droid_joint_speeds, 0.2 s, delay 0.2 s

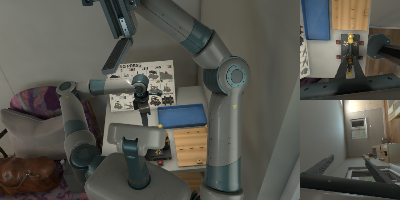R joints 143 -9 -47 63 51 86 53, -3 -6 1904, -93 -35 8, 1 -25 -97, 128. L joints 89 55 -82 122 -86 97 -160, 504 277 1079, 0 0 -100, -74 -68 0, 22. Torso joints 783. Base. Camera -316 -307 2119, 63 41 -66, 49 -87 -7

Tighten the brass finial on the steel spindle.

[0.00, 0.00, 0.00, 0.00, 0.00, 0.00, 0.00, 0.00, 0.00, 0.01, 0.00, 0.04, -0.04, -0.01, 0.49, 0.71, 0.000, 0.000, 0.000, 0.00]
